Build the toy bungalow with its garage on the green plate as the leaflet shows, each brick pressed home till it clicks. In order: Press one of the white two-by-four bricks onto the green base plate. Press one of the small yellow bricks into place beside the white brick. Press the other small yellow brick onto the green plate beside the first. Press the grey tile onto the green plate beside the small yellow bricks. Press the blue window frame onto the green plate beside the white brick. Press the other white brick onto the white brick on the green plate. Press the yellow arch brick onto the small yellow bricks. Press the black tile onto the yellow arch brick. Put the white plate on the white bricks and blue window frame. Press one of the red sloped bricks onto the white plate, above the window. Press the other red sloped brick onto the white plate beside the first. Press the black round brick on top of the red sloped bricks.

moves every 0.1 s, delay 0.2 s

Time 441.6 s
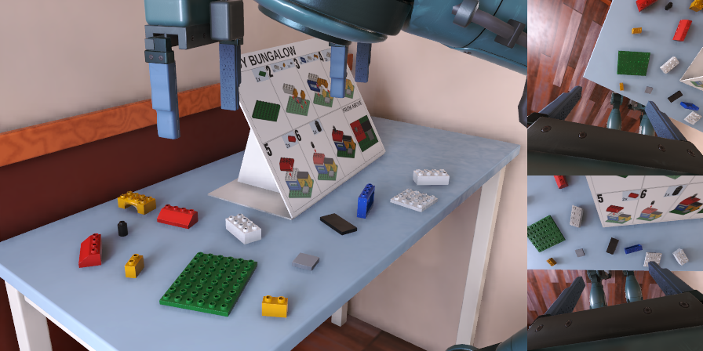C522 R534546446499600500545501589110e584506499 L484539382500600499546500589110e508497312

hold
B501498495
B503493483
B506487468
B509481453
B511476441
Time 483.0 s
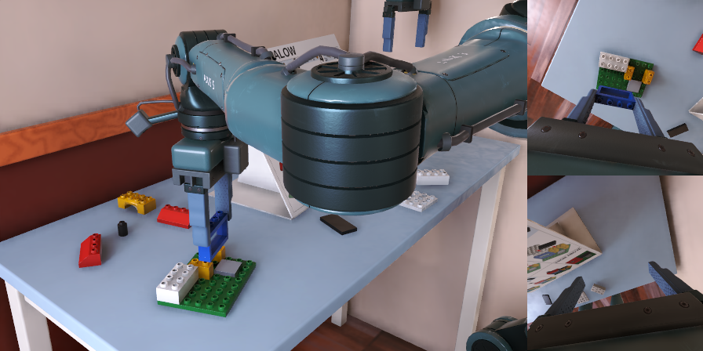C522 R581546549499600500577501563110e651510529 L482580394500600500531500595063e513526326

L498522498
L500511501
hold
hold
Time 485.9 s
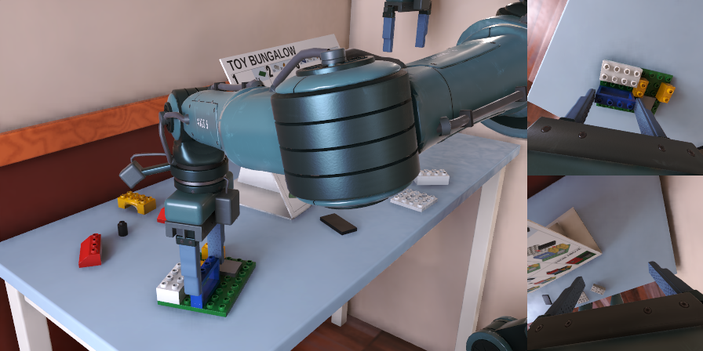C522 R581546549499600500577501563110e651510529 L481595393500600499530500595071e512525326

L500491500
L500481501
L503469503
L508462507500501500507
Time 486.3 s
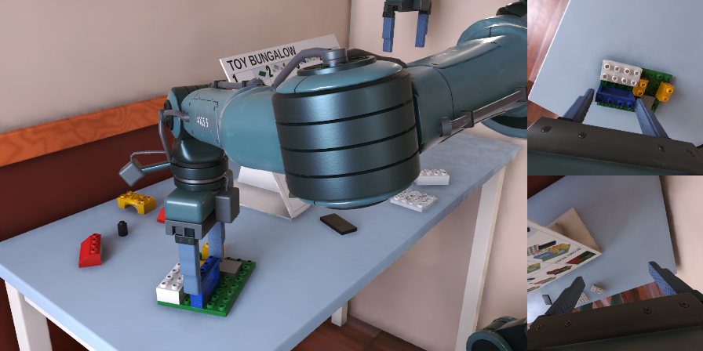C522 R581546549499600500577501563110e651510529 L481593393500600499530500595071e512525326

L517469516500505500500
L526481526500510500500
L534494533500513500500
L538502537500513499500
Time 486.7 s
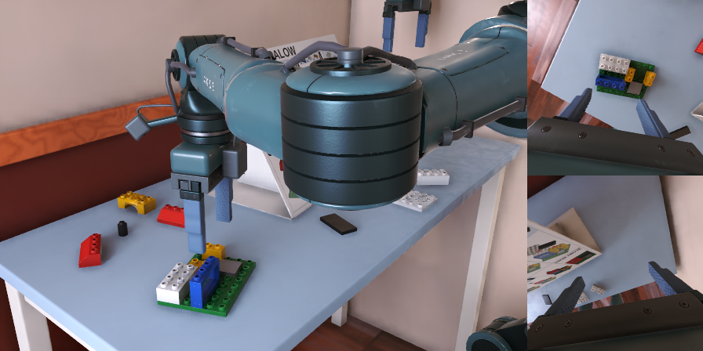C522 R581546549499600500577501563110e651510529 L484579396500600500533500594078e512525326

L539506538500513499500
L539506538500514500500
L539506538500514500500e477486540
L540506538500514499500
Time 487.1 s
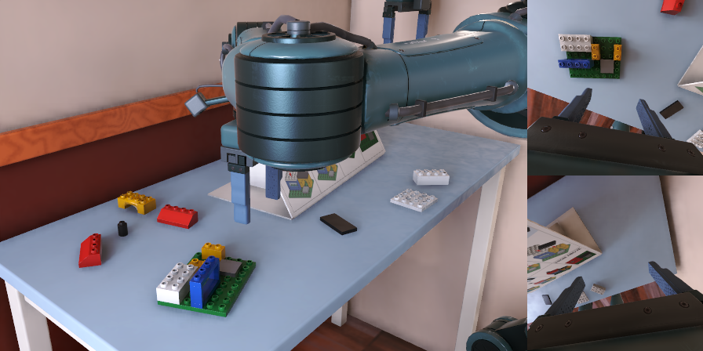C522 R581546549499600500577501563110e651510529 L500579411500600499551501586078e504521336

L539506538501514500500
L539507537501514499500
L539506538500513499500e487490561
L539505538500513500500e493491566
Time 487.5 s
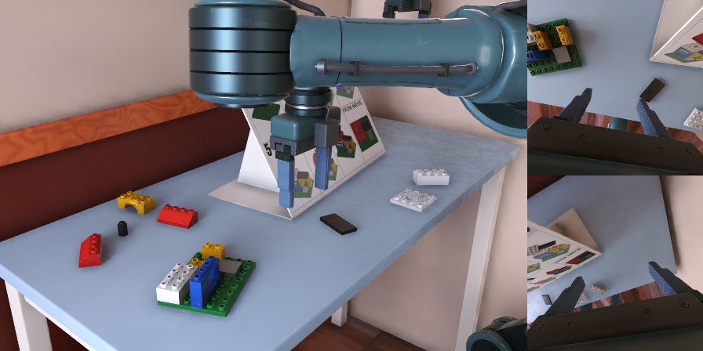C522 R581546549499600500577501563110e651510529 L518582427499600499568501573078e494516357

L539505538501514500500e498495563
L539506538501514499500e505499564
L539506538500514499500e510500563
L539506538500514500500e515502561
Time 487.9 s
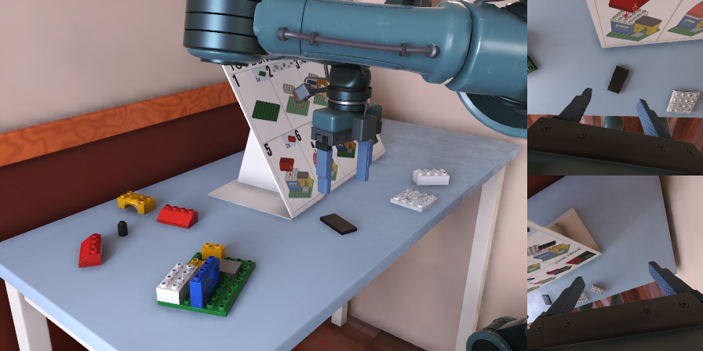C522 R581546549499600500577501563110e651510529 L535584443499600499582501558078e491512385

L539506538501513500500e519503556
L539506538501513500500
L539505538501514500500
L538506537501514500500
